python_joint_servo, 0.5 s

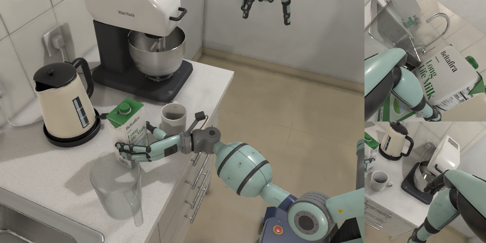R joints 139 27 -112 107 95 -72 77, 519 -63 362, 0 0 -100, 100 0 0, 95, tips 15 -9 124, 24 99 125, 6 103 125, -10 40 66. L joints 36 13 -32 70 122 54 -7, 776 251 104, 99 -13 0, -13 -99 0, 86, tips 15 2 125, 21 -102 125, 4 -97 126, -12 -97 122. Torso joints 467. Camera 412 740 761, 28 -64 -71, -92 -40 0
right.servo_j([2.425, 0.480, -1.948, 1.869, 1.657, -1.250, 1.341])
right.gripper.move(0.095)
right.move_thumb(0.015, -0.009, 0.124)
right.move_index(0.024, 0.099, 0.125)
right.move_middle(0.006, 0.103, 0.125)
right.move_ring(-0.010, 0.040, 0.066)
left.servo_j([0.633, 0.232, -0.567, 1.227, 2.138, 0.946, -0.124])
left.gripper.move(0.086)
left.move_thumb(0.015, 0.002, 0.125)
left.move_index(0.021, -0.102, 0.125)
left.move_middle(0.004, -0.097, 0.126)
left.move_ring(-0.012, -0.097, 0.122)
torso.move(0.467)

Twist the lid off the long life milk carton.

right.servo_j([2.431, 0.445, -1.958, 1.874, 1.649, -1.272, 1.435])
right.gripper.move(0.056)
right.move_thumb(0.015, 0.012, 0.124)
right.move_index(0.024, 0.078, 0.126)
right.move_middle(0.006, 0.081, 0.125)
right.move_ring(-0.010, 0.040, 0.067)
left.servo_j([0.520, 0.285, -0.534, 1.542, 2.229, 1.039, -0.316])
left.gripper.move(0.070)
left.move_thumb(0.016, -0.039, 0.125)
left.move_index(0.021, -0.077, 0.129)
left.move_middle(0.004, -0.079, 0.124)
left.move_ring(-0.012, -0.087, 0.123)
